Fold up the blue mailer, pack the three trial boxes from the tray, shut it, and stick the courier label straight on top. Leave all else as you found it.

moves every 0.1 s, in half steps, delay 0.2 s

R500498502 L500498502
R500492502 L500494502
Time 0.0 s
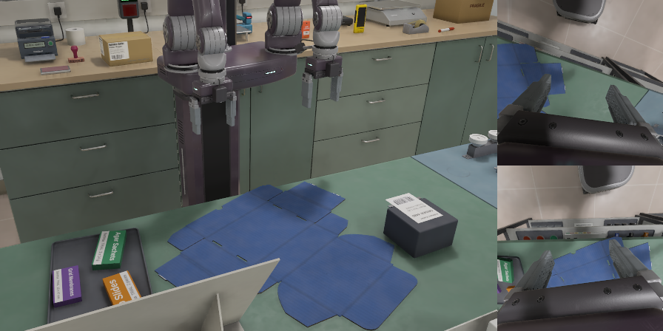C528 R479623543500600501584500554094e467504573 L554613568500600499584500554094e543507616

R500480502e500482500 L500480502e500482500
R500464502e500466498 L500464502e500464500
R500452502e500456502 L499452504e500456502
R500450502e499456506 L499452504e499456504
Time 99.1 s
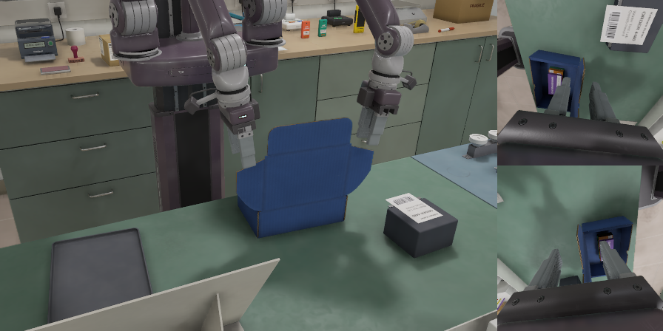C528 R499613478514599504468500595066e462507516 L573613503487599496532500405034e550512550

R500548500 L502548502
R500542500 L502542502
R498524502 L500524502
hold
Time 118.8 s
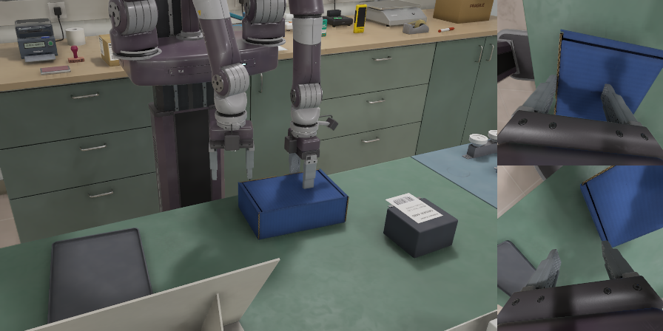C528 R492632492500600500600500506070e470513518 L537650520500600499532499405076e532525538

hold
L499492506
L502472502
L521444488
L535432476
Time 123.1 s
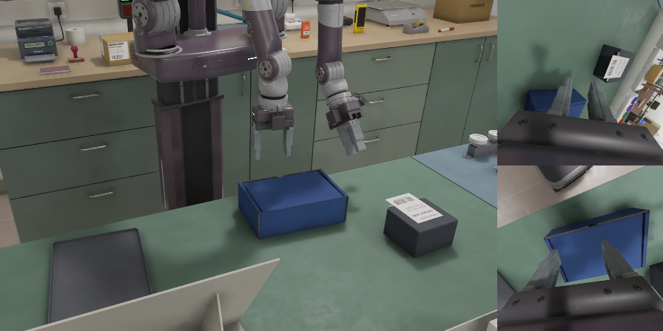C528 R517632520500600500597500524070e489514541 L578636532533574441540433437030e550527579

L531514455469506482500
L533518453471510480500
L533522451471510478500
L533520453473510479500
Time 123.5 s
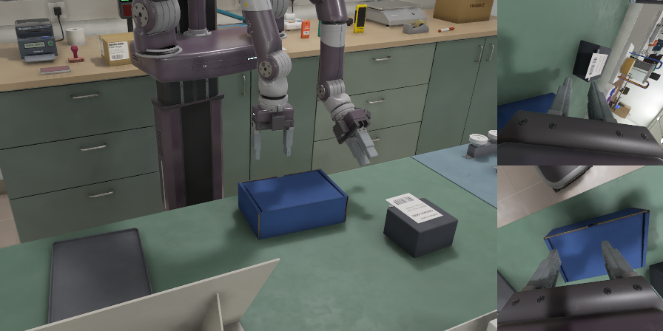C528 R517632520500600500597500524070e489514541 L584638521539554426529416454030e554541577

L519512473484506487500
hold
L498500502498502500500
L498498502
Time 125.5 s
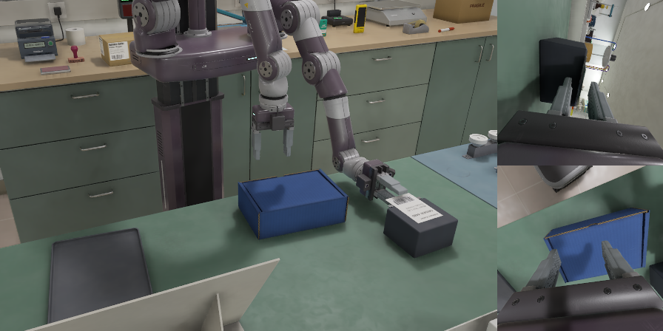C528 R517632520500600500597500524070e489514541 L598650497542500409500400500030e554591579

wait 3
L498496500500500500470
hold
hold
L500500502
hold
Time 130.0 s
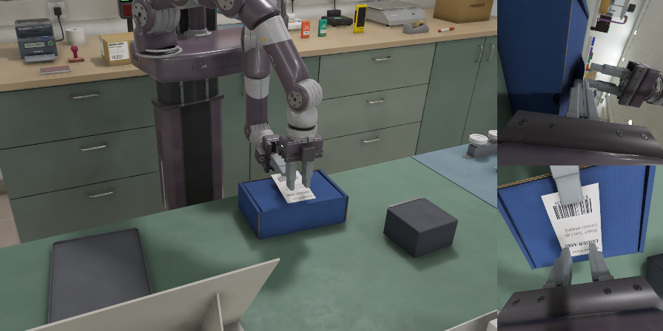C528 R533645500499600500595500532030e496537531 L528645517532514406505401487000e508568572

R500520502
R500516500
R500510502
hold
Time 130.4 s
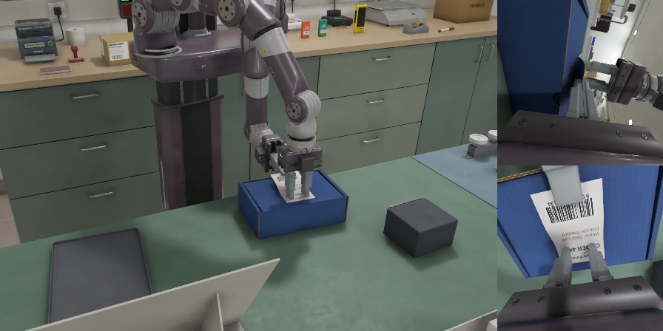C528 R533650500500600500595500532031e497541531 L527644517532514406505401487000e509568572

hold
L500498500
hold
hold
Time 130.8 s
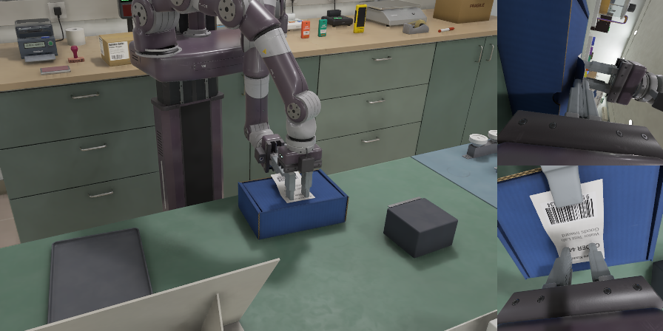C528 R533650500500600500595500532031e497542531 L527644517532514406505401487000e509568572

hold
R500510502 L500500502500500500514
hold
hold
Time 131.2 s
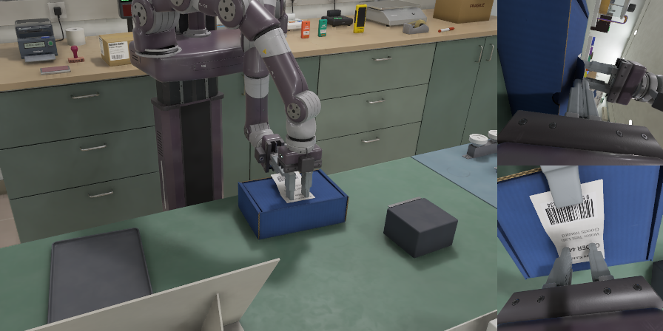C528 R533650500500600500595500532031e497542531 L527644517532514406505401487014e509568572

hold
L500498500
hold
hold
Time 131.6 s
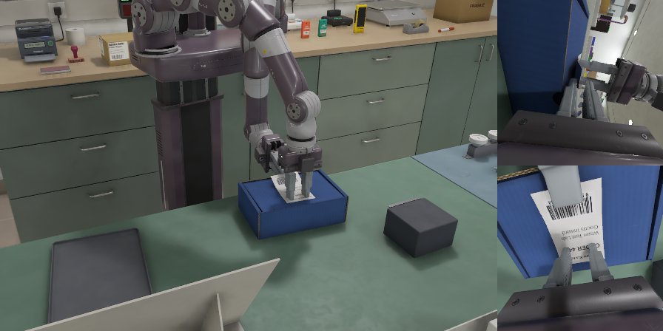C528 R533650500500600499595500532031e497542531 L527644517532514406505401487014e509568572

R499510504502498500500
hold
L502500500
L504500501
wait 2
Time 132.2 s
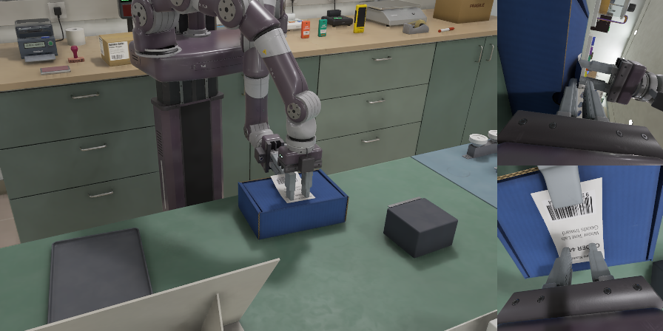C528 R533650500500600499595500532031e497542531 L528645517532514406505401487014e509568572

hold
L497500516
L492498533
L491498537
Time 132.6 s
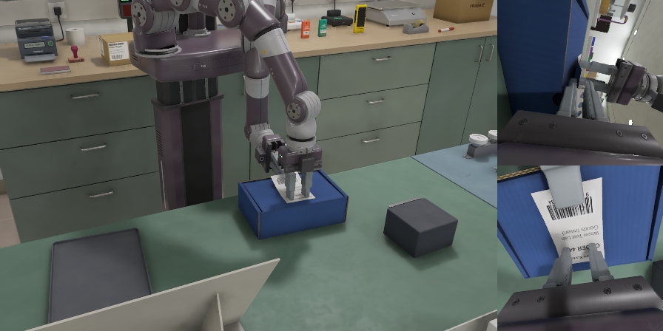C528 R533650500500600499595500532031e497542531 L527645518532514406505401487014e509568572

L492500533
L496500522
hold
hold
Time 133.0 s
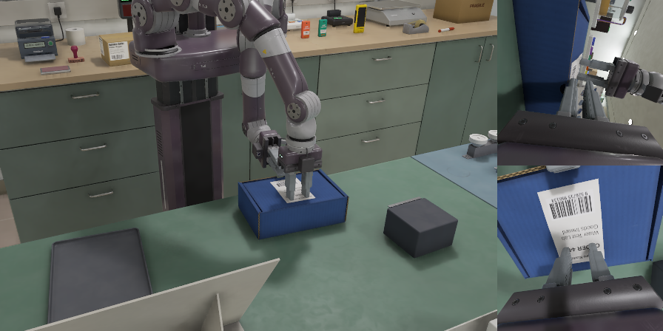C528 R533650500500600499595500532031e497542531 L526645524532514406505401487014e506568574

hold
R499494506 L536492513
R496480511 L571484525
R489482539 L584480530
R480496565 L585478534
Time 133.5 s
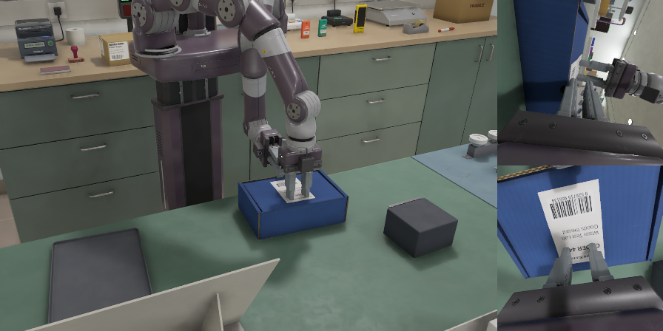C528 R532649500500600500595500532030e497540531 L531644526532514406505401486014e514567573

R483514550 L581478533
R492524519 L582480531
R497520504 L582482527
R500508500 L585482526
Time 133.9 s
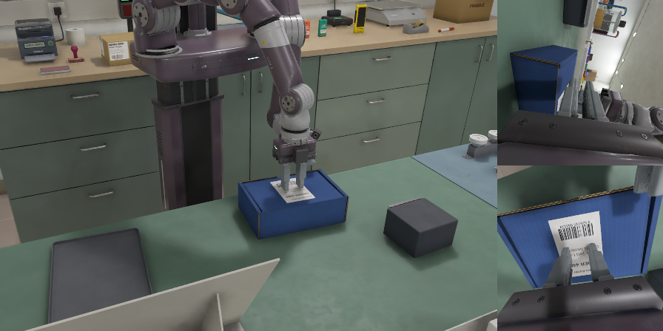C528 R529650509500600500595500533030e497536535 L549639533532514406505401486014e537563577

R500492502 L585482526
R497478508 L577482526
R487480536 L547486519
R476496563
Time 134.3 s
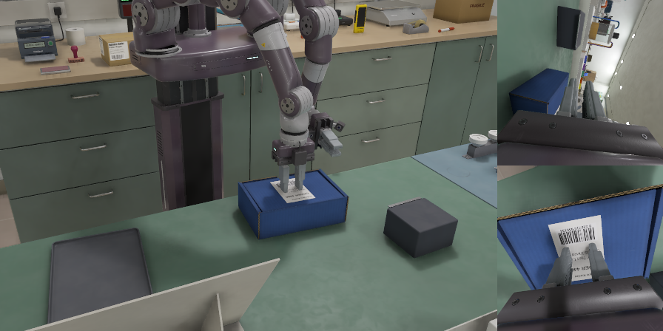C528 R530649510500600500595500532030e497534535 L568636539532514406505401487014e557559588

R481516547
R491526517
R498520500
hold
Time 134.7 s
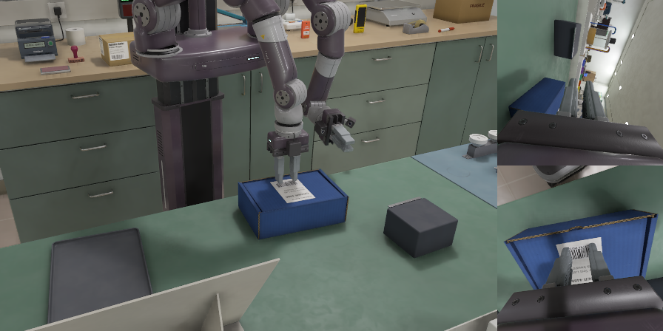C528 R526650519500600500595500533030e498533539 L572634541532514406504401487014e559559589

hold
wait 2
L498500498
hold
L498500498
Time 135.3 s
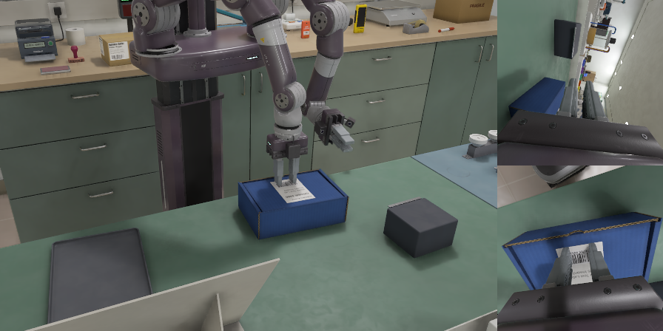C528 R526650519500600500595500533030e498533539 L572634540532514406504401487014e559559589

hold
hold
R495472495500500500540 L511482504500500500540
R485438491500500500540 L523466508500500500540
R459430482500500500540 L527458509500500500540
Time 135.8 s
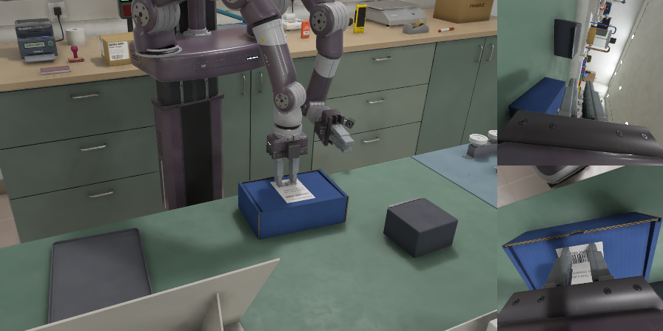C528 R526650519500600500595500533036e498531539 L572634540532514406504401487014e560557589

R432446473500500500523 L524458513500500500540
R417458466 L524460511500500500537
R412464461 L525464509
R410466461 L515476505
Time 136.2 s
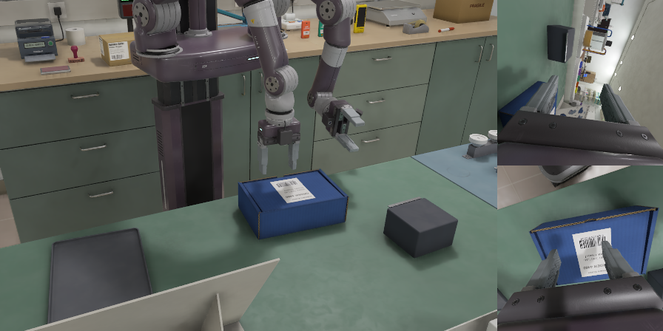C528 R516637514500600500595500533070e488518536 L578626542532515406505401486094e564548594

R413466462
R412464461 L500498502
R411464463
R411464463
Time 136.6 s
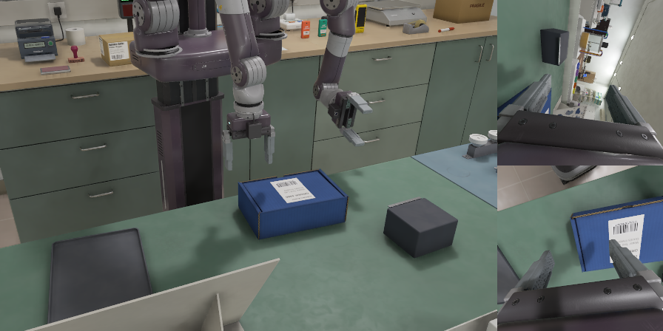C528 R498630505501600500595499533093e475510532 L581622543532515406505401486094e565545596

R417468464
R447480478
R479492492
hold
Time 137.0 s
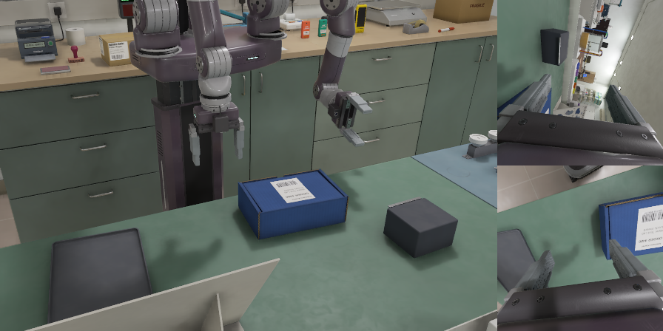C528 R480623498501600500595499532093e464505529 L581622543532515406505401486094e565546596

hold
hold
hold
hold
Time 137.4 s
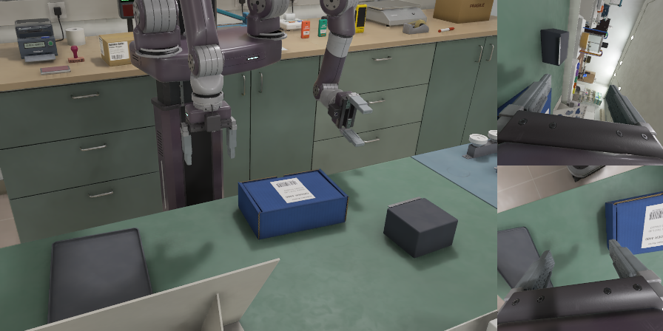C528 R480623498500600500595500533093e464505529 L581622543532515406505401486094e565546596

R498498500 L499496504
hold
L498498502
hold
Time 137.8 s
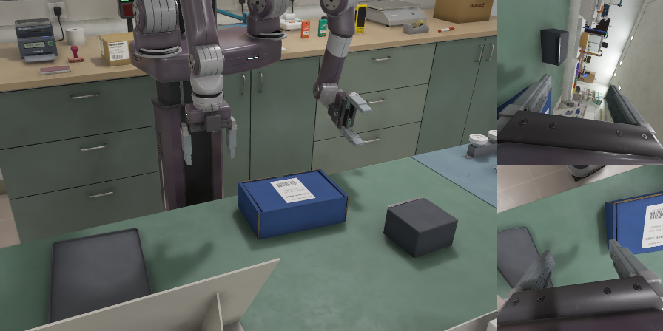C528 R479623497500600500595500533093e464505529 L581622543532515406505401486094e566545596

hold
hold
hold
hold
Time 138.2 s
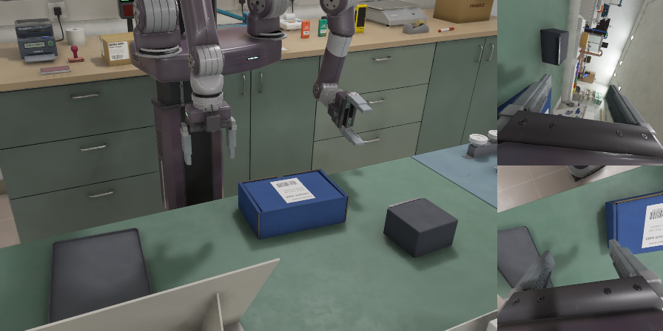C528 R479623497500600500595500533093e464505529 L581622543532515406505401486094e565545596

hold
hold
hold
hold
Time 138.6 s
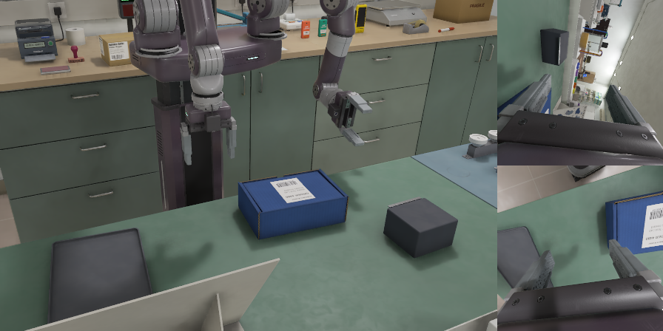C528 R479623497500600500595500533093e464505529 L581622543532515406505401486094e565545596

hold
hold
hold
hold
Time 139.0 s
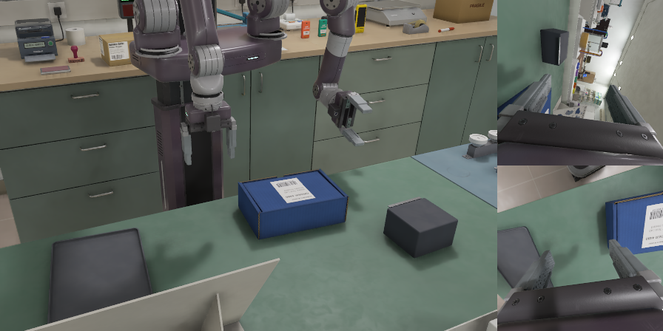C528 R479623497500600500595500533093e464505529 L581622543532515406505401486094e565545596

done
